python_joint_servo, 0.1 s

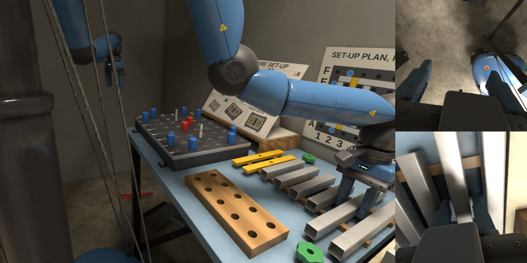R joints 59 15 73 0 -88 -35, 311 -597 31, 0 0 -100, -41 -91 0, 37. L joints 35 13 94 0 -107 -35, 433 464 132, 0 0 -100, 0 -100 0, 94. Torso joints 832. Base. Camera -244 -519 331, 78 52 -34, 58 -81 9
right.servo_j([1.027, 0.263, 1.266, -0.002, -1.527, -0.603])
right.gripper.move(0.037)
left.servo_j([0.613, 0.225, 1.635, 0.000, -1.860, -0.613])
left.gripper.move(0.094)
torso.move(0.832)
base.move(0.000, 0.000, 0.000)

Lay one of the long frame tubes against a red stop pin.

right.servo_j([1.027, 0.262, 1.268, -0.002, -1.529, -0.603])
right.gripper.move(0.014)
